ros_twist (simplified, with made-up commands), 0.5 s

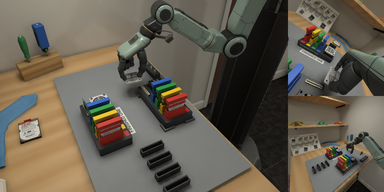R 498 -281 112, 3 1 -100, 86 -50 3, 27, tips 20 25 148, 20 87 150, 8 54 76, -13 51 67. Base. Camera 1049 238 649, -58 -48 -65, -64 77 0

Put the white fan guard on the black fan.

twist: {linear: {x: -0.109, y: 0.156, z: 0.003}, angular: {x: 0.01, y: -0.01, z: 0.22}}
gripper: {position: 0.012}
thumb: {thumb_x: 0.000, thumb_y: 0.000, thumb_z: 0.000}
index: {index_x: 0.000, index_y: 0.000, index_z: 0.000}
middle: {middle_x: 0.000, middle_y: 0.000, middle_z: 0.000}
ring: {ring_x: 0.000, ring_y: 0.000, ring_z: 0.000}
cmd_vel: {linear: {x: 0.000, y: 0.000}, angular: {z: 0.000}}
